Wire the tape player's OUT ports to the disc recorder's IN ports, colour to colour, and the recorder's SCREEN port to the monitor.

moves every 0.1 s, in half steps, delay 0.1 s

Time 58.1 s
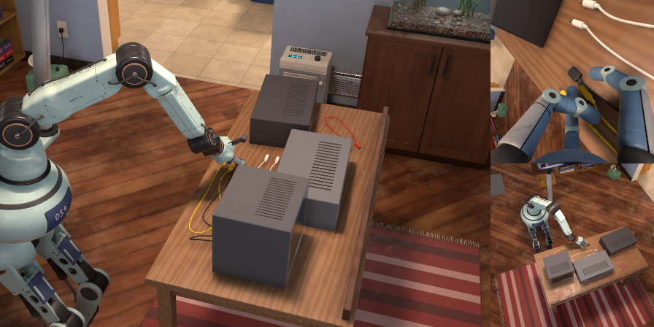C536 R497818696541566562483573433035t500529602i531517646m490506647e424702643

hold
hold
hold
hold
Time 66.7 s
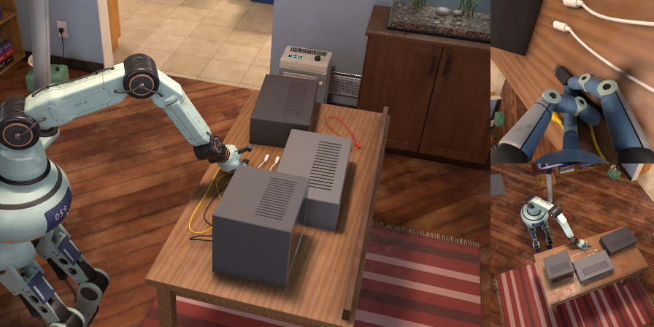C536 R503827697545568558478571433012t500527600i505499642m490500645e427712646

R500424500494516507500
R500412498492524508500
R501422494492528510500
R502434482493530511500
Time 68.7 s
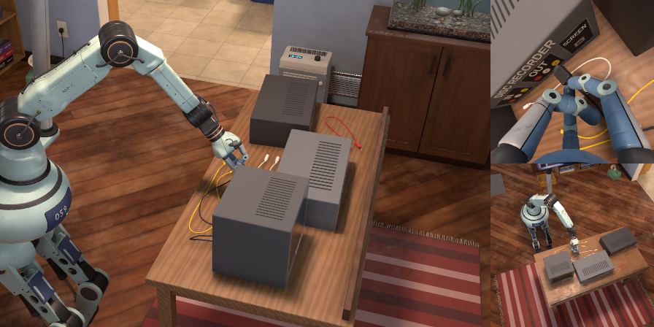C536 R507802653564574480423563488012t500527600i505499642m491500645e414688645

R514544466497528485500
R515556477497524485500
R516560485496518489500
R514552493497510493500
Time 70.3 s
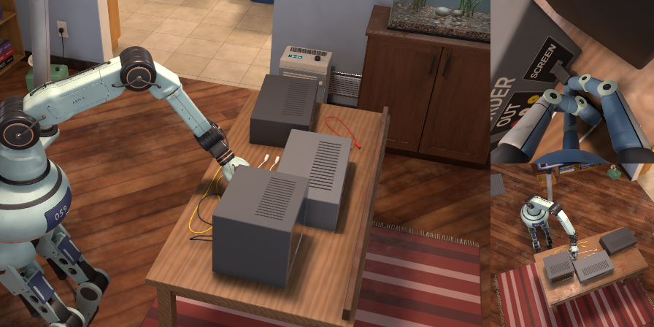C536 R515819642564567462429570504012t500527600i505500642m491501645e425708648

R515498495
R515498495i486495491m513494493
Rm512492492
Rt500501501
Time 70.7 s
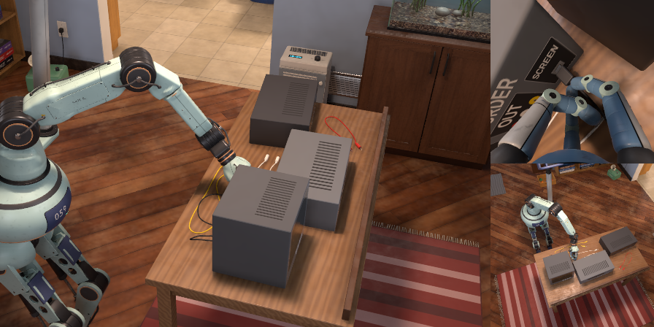C536 R516819642563568463428569504013t500527600i506503643m492504645e425708648

Rt500501502
Rm512492493
hold
R512496492
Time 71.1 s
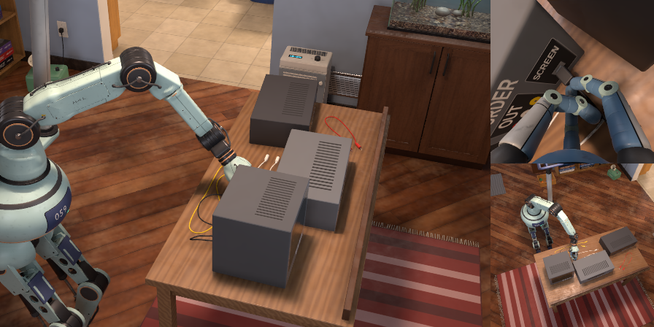C536 R516819642563568462428569504013t500528602i505502643m491503645e425708648

R514494493
R515494495500500498500
R513498499
R510498492
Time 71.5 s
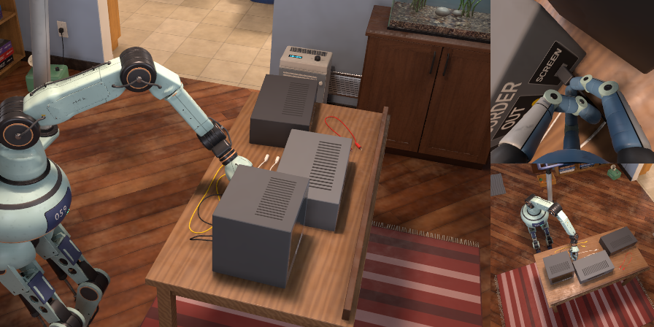C536 R517818642563568463428569504013t500529602i505502643m491503645e425708647

R511498488
R512498494
R514498501
R513498495
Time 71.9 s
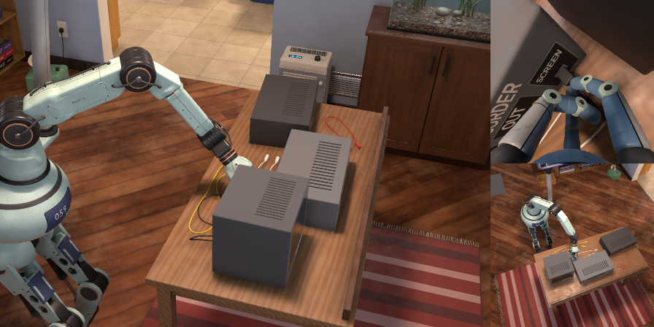C536 R517818642563568463428569504014t500529602i506503643m491504645e425708647

R511498488
R512498492
R512500501
R512498501
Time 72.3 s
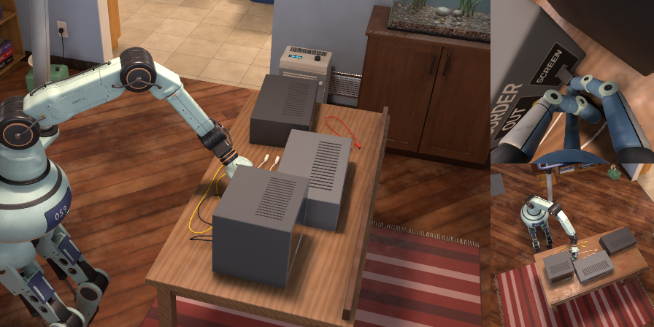C536 R518818641563568463428569504014t500529602i506503643m492504645e425708647

R511498496
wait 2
R505500497
R498500500
R498500500
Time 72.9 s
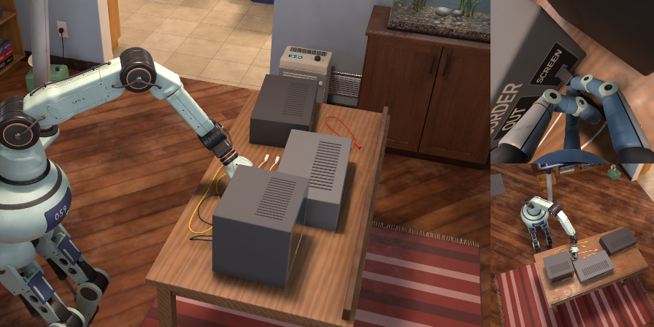C536 R518818641563568463428570504013t500529602i506502643m492504645e425708647

hold
Rt500499498
Rm513495493
Ri506504502m497502499
Ri507504499m493504499
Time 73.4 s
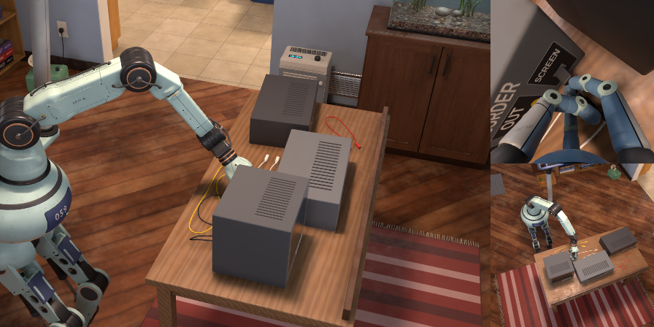C536 R517818641564567463428570504012t500528601i506500643m491501645e425708647

Ri508504499m492504499
Ri509505501m492505499
Rt500501501i508506504m495505502
Rt500501502i504505504m498504503
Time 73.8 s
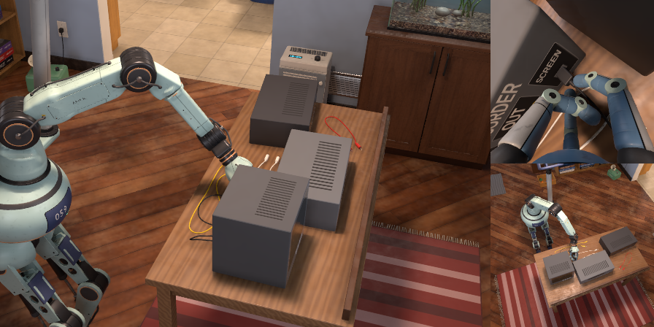C536 R517818641564567463429570504023t500527600i513505642m484505643e425708647

Ri501503503m501502503
Ri499501501
hold
Rm501500500
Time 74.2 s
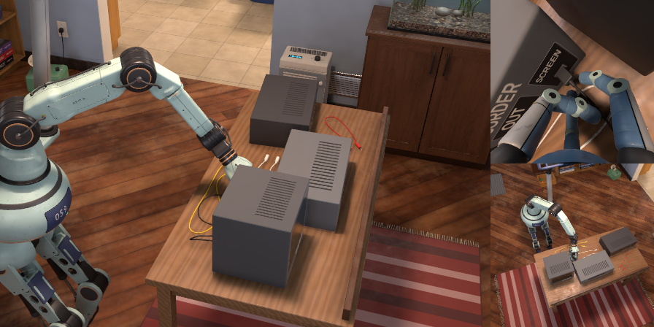C536 R517818641564567463429570504029t500529602i517510646m483509646e425708647

hold
hold
R486480507
R474460517
R469452520
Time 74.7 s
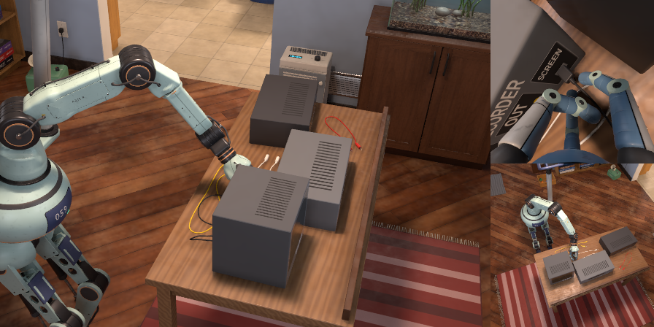C536 R515815642564567463429570504029t500528602i517509646m483509646e424706647

R472458516
R484474509
hold
hold
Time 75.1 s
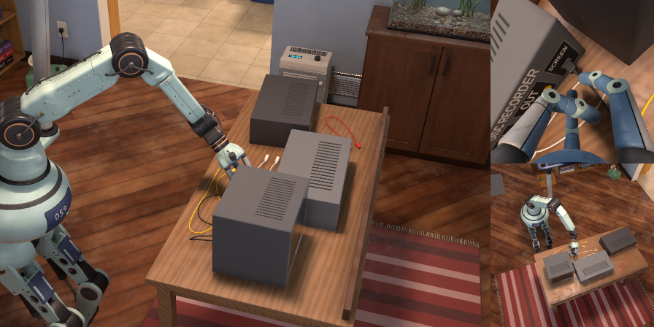C536 R511807645564567463429570504029t500529602i517509646m483509646e420697649

hold
hold
B500503500
B499507500
B498511500
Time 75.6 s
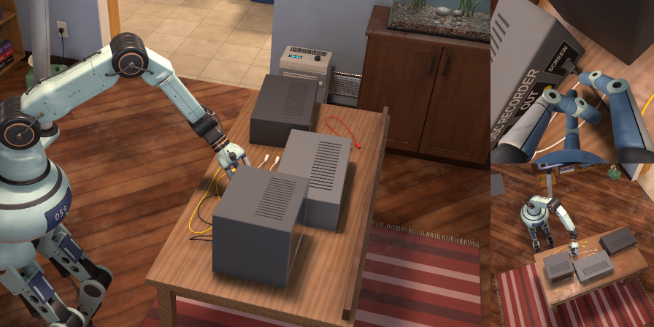C536 R511807645564567463429570504029t500529602i517509646m483509646e420697649

B498516499
B498520499
B497524499
B496527499
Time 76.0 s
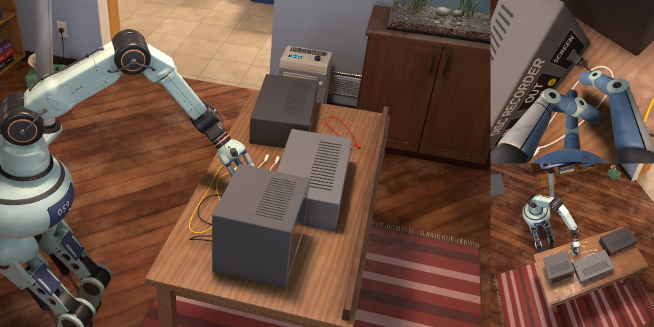C536 R512807652564567463429570504028t500528602i517509646m483509646e421697655

B495530499
B495533499
B495535499
B495536499
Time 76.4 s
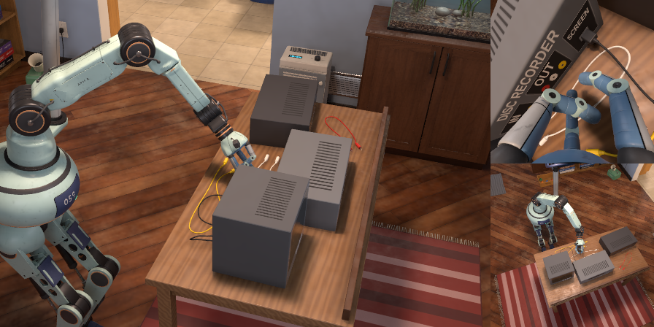C536 R514807664564567462429570505029t500529602i517509646m483509646e423697668

B495537499
B495536499
B495536498
B496535498
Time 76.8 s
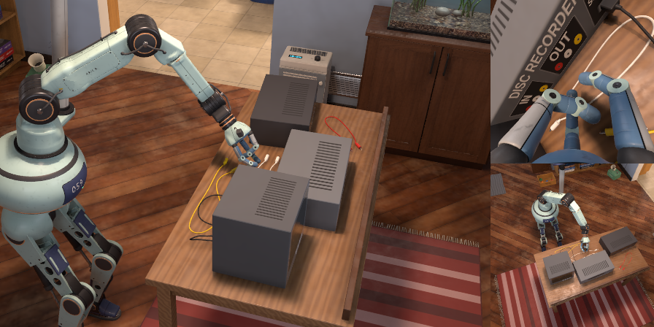C536 R516808680564567462429570505028t500528602i517509646m483509646e425697684

B496534499
B496532499
B496529499
B496526499
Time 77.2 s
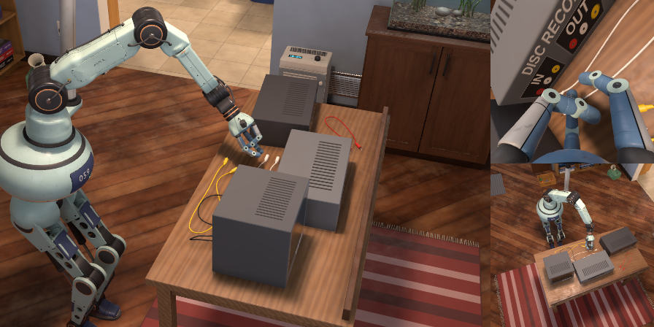C536 R519808694563567462429570505029t500529602i517509646m483509646e428697699

B496522499
B497519500
B498514500
B499510500
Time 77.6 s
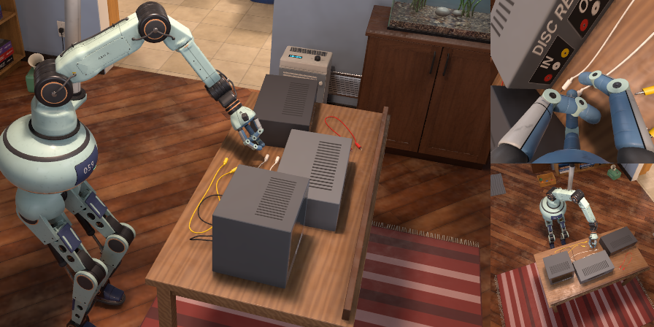C536 R520808704563567462429570505029t500529602i517509646m483509646e429697709

B500505499
hold
hold
hold
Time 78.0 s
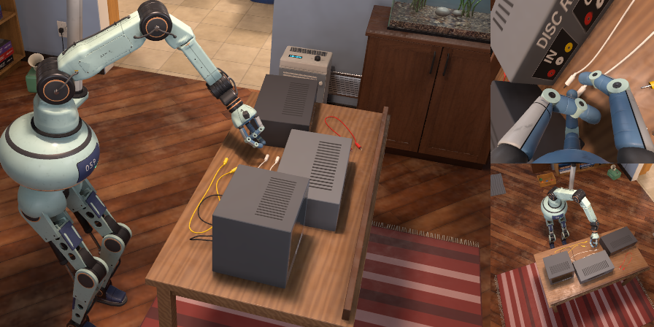C536 R521808707563567461429570505029t500529602i517509646m483509646e430697711

hold
hold
R500490498503486507500
R500480498505472515500
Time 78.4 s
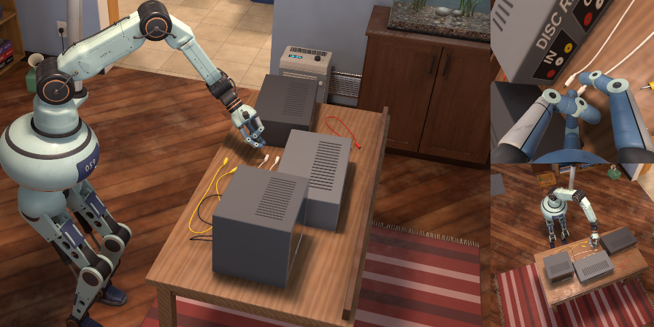C536 R521808707563567462429570505029t500529602i517509646m483509646e430697711

R501474496507468516500
R503476497507466514500
R505478495506464512500
R506480491506464508500
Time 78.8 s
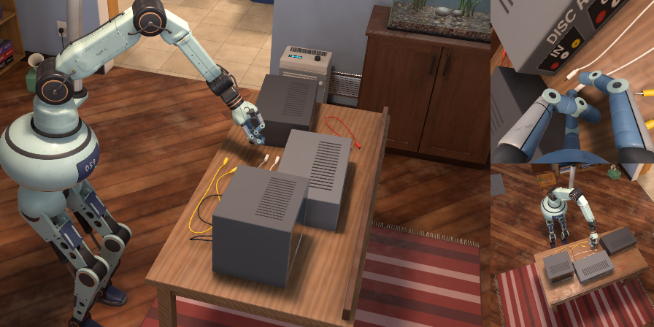C536 R521803707562575479422562491028t500528602i517509646m483509646e427690704

R507486487507464506500
R506494481507464506500
R501502480505464505500
R492506482505462505500
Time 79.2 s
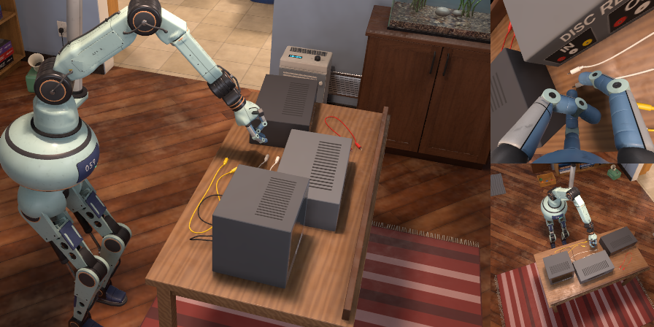C536 R523800704561579500424559472028t500529602i517509646m483509646e425687696

R491512486508462502500
R494518490509464498500
R499522494509464496500
R499524496509464496500
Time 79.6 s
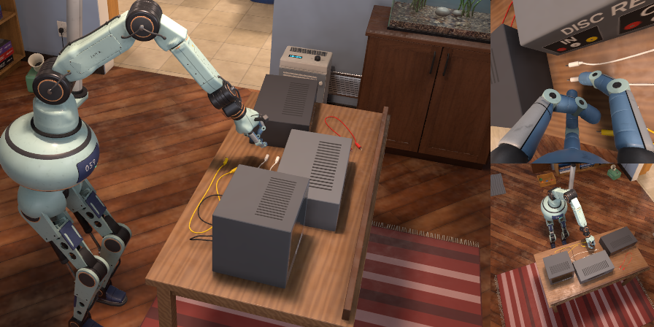C536 R521803702557579520433559455028t500528602i517509646m483509646e426688689

R499524496508464494500
R498524498508466490500
R500522498511466486500
R501522496511468486500
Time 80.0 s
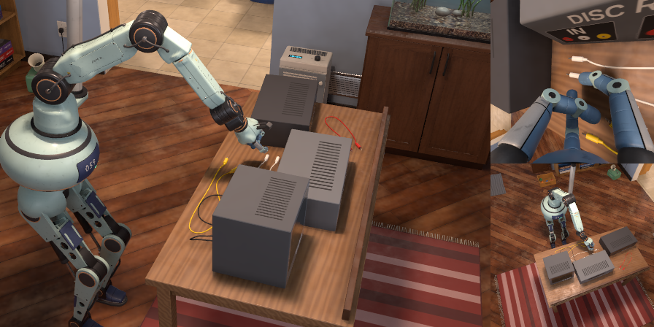C536 R521808702553575540450566443028t500529602i517509646m483509646e430695682

R500522498510468484500
R500526500510470482500
R502538500510476484500
R503548503509480488500
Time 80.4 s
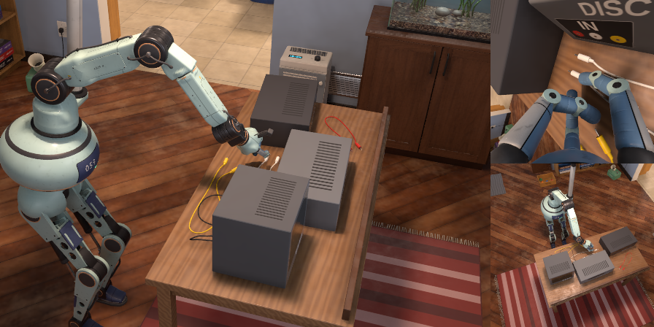C536 R521813702550565558473575439028t500529602i517509646m483509646e435705676

R502534502
R500512500502498498500
R500500500
hold
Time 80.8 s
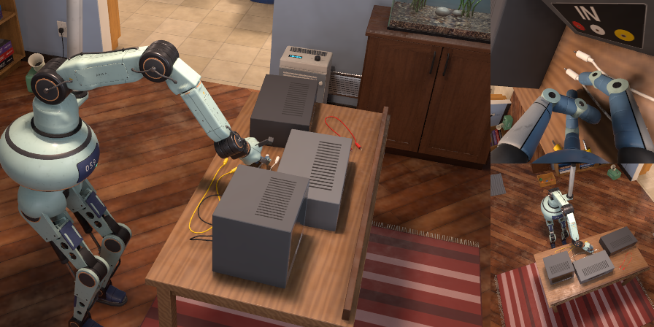C536 R521819703548559565483579440028t500529602i517509646m483509646e438714673

hold
hold
R510516510498496502500
R518530520495494503500
R514534518498496502500
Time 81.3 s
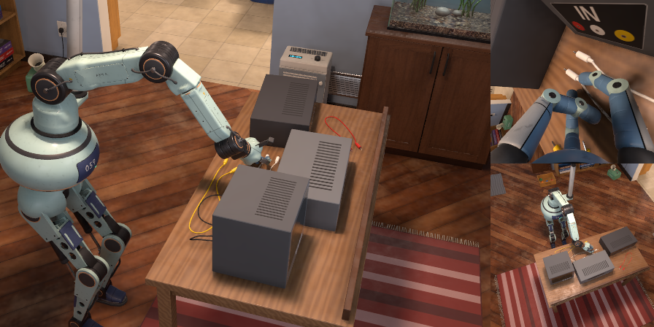C536 R522820704547560565484578440028t500529602i517509646m483509646e438715674

R504524509
R499512504
Rm499504501
R502506502m497508503
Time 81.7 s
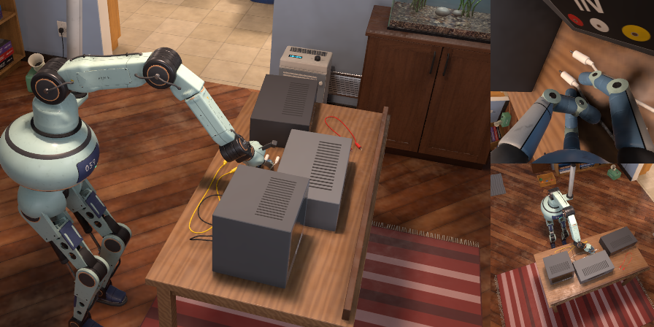C536 R524825706545561565484577439026t500528602i517509646m485506645e440720675

Rm494512504
Ri492496501m499507503
Ri487493495m510498499
Ri486492493m515495493
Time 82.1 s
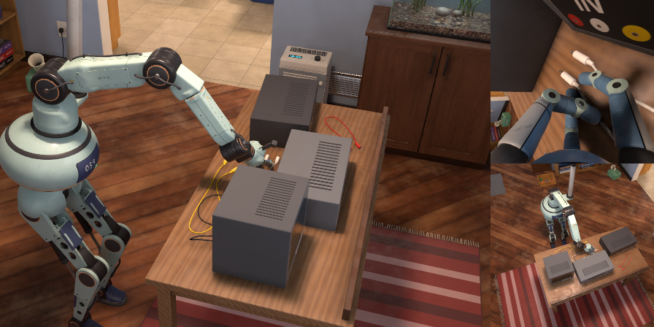C536 R524825706545561565484577439026t500529602i516509647m485507646e440720675

Ri487492492
Ri488494493m510497495
Ri486495492m510498495
Rm512498494
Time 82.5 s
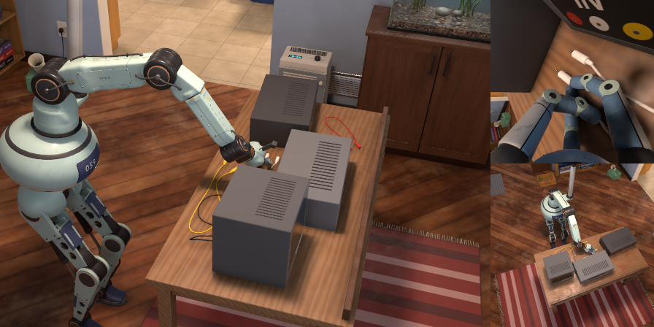C536 R524826706545561565484577439013t500528602i507501643m492502644e440721675

Rt500500498i487497492m513497493
hold
Rt500499498m514497493
hold
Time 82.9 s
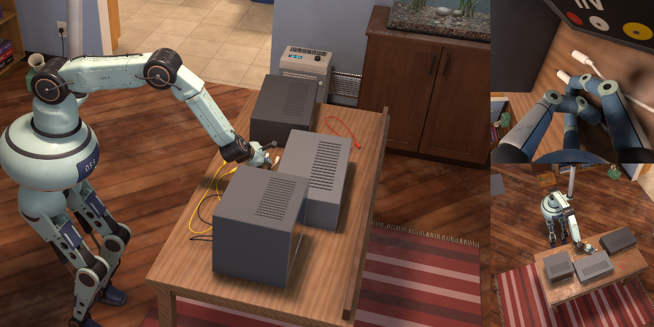C536 R524826706545561565484577439013t500528601i506500643m492501644e440721675

hold
hold
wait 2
R498498500
hold
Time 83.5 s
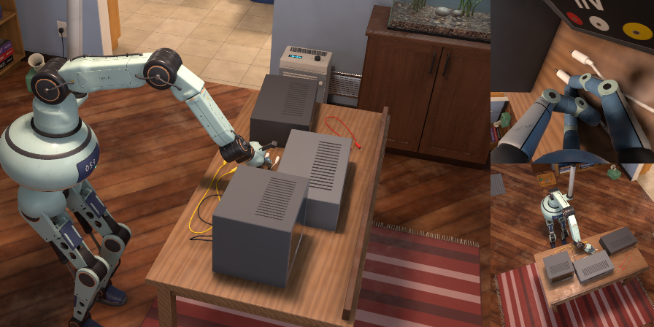C536 R524826706545561565484577439012t500527600i507499643m492501644e440721675

hold
hold
R500464500497508505500
R500428502496518509500
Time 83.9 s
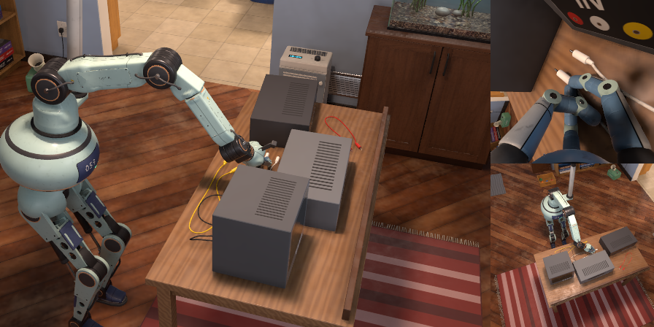C536 R523825706545561565483577439012t500528600i507499643m492501644e440720675

R500418502493526511500
R500426502493530513500
R502426502495532513500
R501428506497532512500
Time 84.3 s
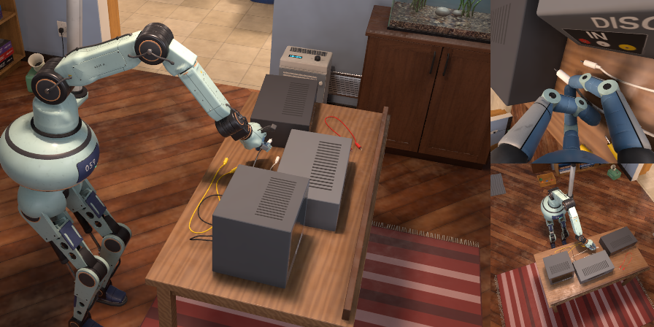C536 R524808706552568552464572441012t500528600i507499643m492501644e434702680

R495426511498534510500
R489428520498534508500
R480438543498532508500
R469450563500532510500
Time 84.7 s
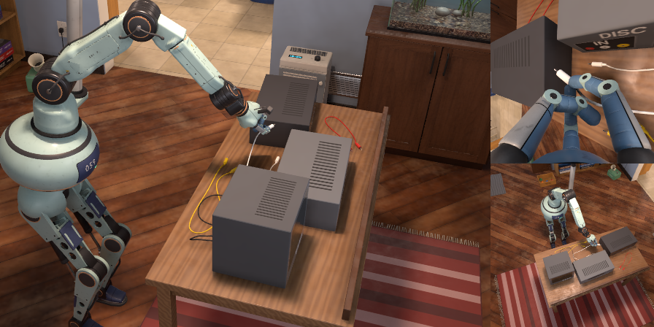C536 R522792709558572537445568452012t500527600i507499643m492501644e425687686

R460470577501534513500
R455488588501534513500
R454498594502534511500
R449502597502534509500
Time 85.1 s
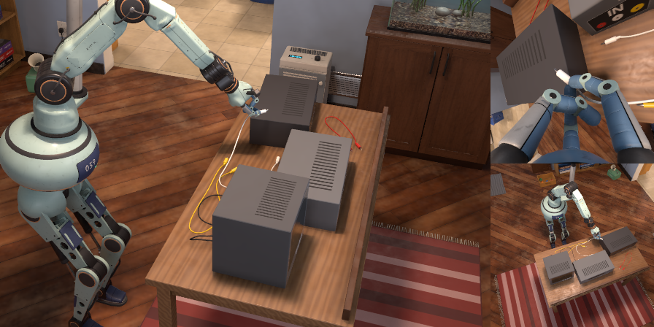C536 R514786726560577522430564468012t500528600i507499643m492501644e417677697

R447504597501532504500
R449502591502530500500
R451502589502530498500
R453506590503530497500
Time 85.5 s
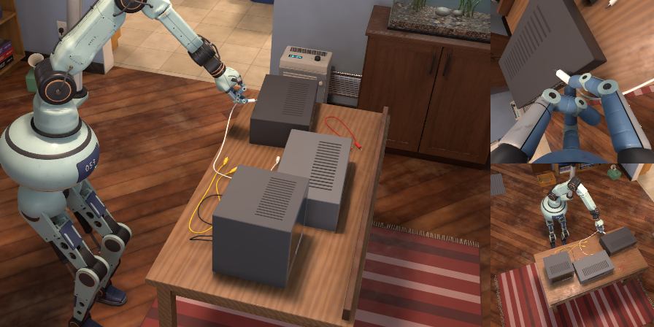C536 R503786746562578508423562488012t500527600i507499643m492501644e412675711

R458522587501532494500
R464540576502532492500
R480558553500532492500
R495568530500532492500
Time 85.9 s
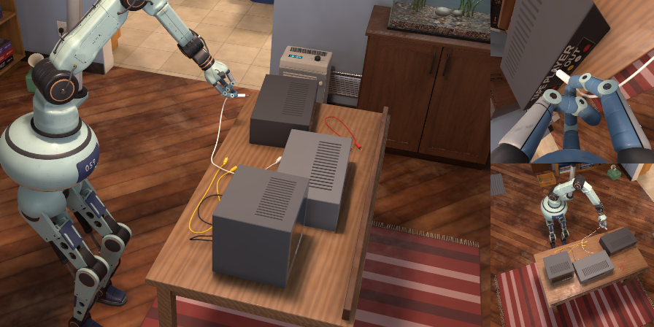C536 R495792764566575494425566507012t500528600i507499643m492501644e410679726

R505570513500532490500
R507568506499532487500
R510570502498528489500
R510568500498520491500
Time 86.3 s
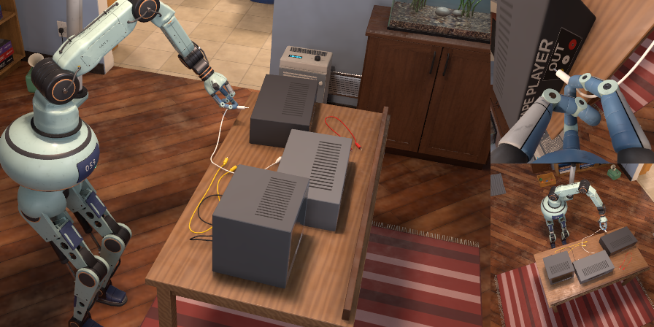C536 R496808766568570476434572523012t500528600i507499643m492501644e415694739

R509554498499510496500
R506540499498504500500
R504522499
hold
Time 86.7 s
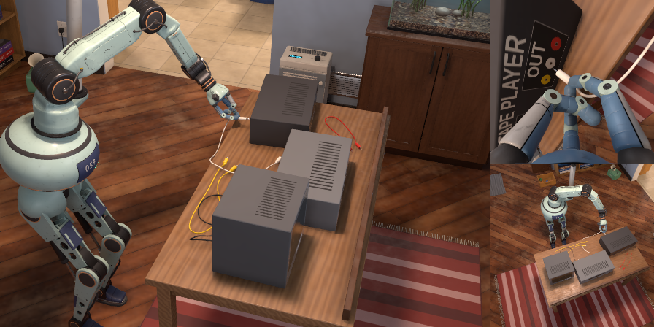C536 R497819765567568470438574527012t500527600i507499643m492501644e419706744

hold
hold
R510494494505498505500
R517492489506496512500
R517494489504496509500
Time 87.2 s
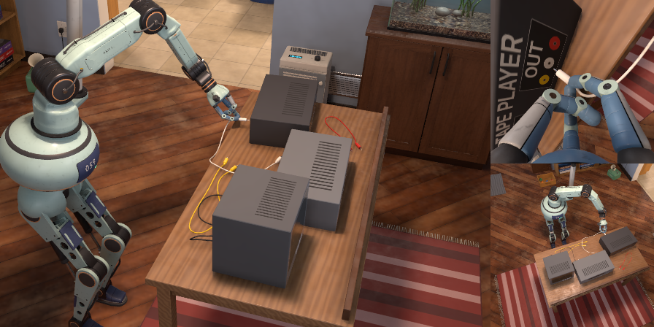C536 R498818765567569472437572528012t500528600i507499643m492501644e420706743

R513498495
R511500498
R509500498
R511498496
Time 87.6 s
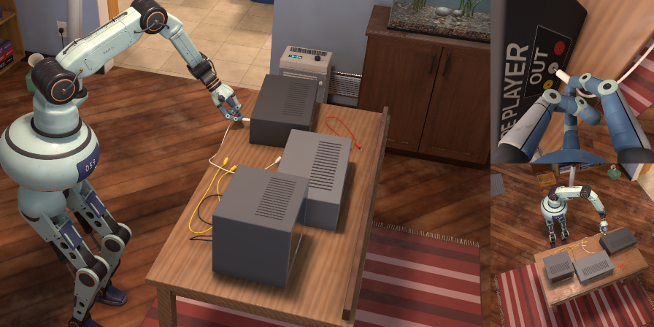C536 R501818763564572474433569528012t500527600i507499643m492501644e421705741

R515498497
R517498498
R517498498
R511500496
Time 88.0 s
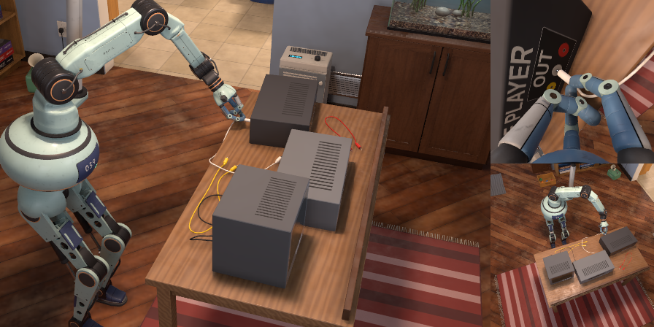C536 R504817763564572474433569528012t500528600i508500643m493502644e422706740

Rt500500501
Rt500501502m511495493
hold
hold
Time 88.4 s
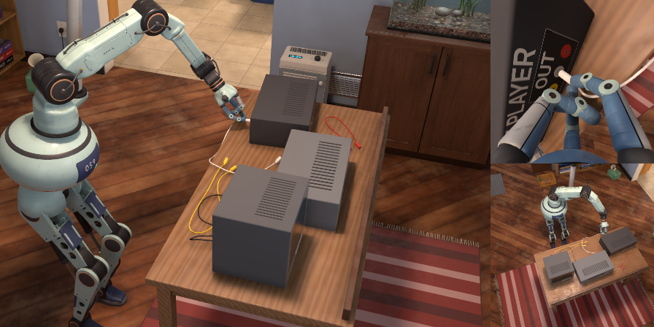C536 R504817763564572474433569528013t500528601i508501644m494504644e422706740

R511498498t500500501
R516498500
R516498500
R516500502
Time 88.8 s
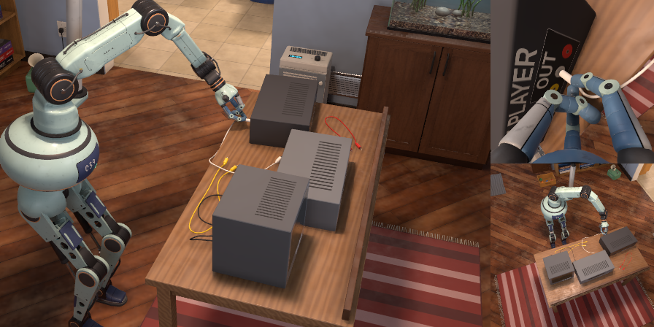C536 R505817763564572474433569528014t500528602i509501644m495505643e423707740

R514500493
R513500487
R514500493t500500499
R514500501
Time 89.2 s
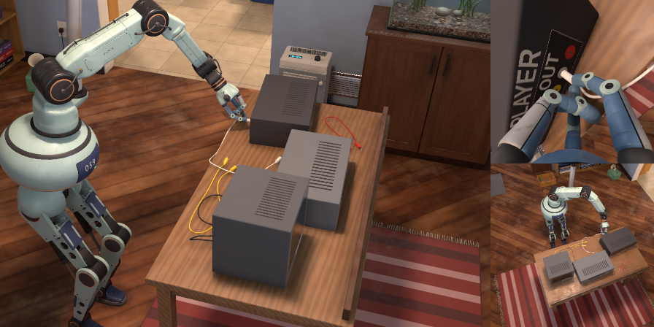C536 R506817763564572474433569528015t500528603i510502645m495507643e423707739

R511500496
R508500490t500500501
R512500494
R512500501t500500498
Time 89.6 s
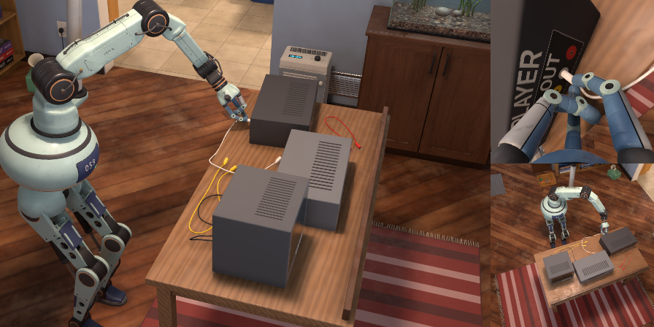C536 R507817763564573474433569528015t500528602i510502645m495507643e423707739

R513500499
R512500494
hold
hold
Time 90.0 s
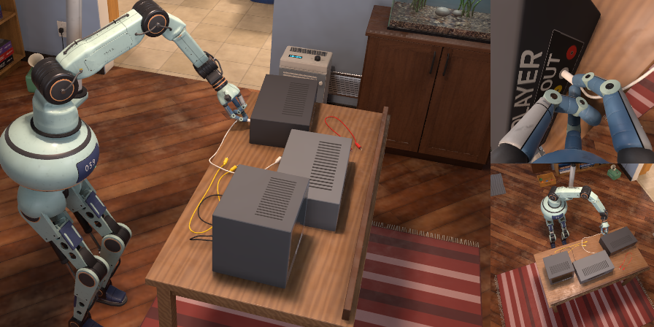C536 R507817763564573474433569528015t500528600i510503645m495507643e423707739

R505502497t500500501
R498502498t500500502
Rt500500502
Ri484497491
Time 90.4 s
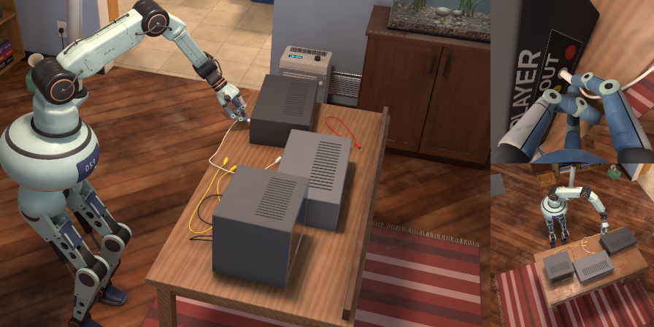C536 R506817763564572474433569528014t500528601i509501644m494505643e423707740

hold
R502500498
Rt500499498i503503499m495503500
Ri507504499m493504499
Rm493505499
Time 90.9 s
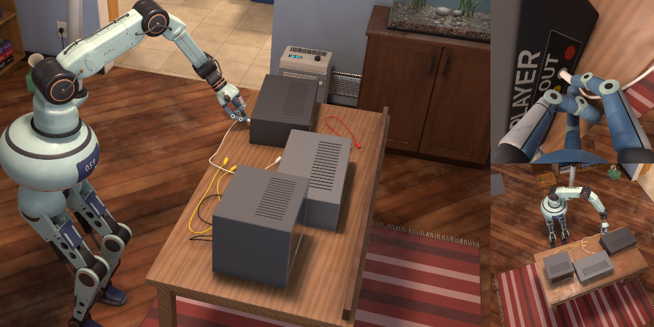C536 R506817763564572474433569528015t500528601i509502643m493506643e423707740

Ri509506501m490505501
Ri505505502m493503503
Rt500501502i502504503m496501504
Rm499499503
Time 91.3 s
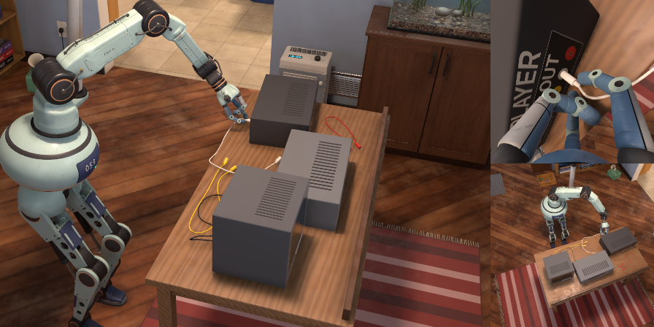C536 R506817763564572474433569528029t500527600i518508644m483511645e423707740

Ri499501501
Rm501499500
Ri499500500
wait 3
R482468500499494504500
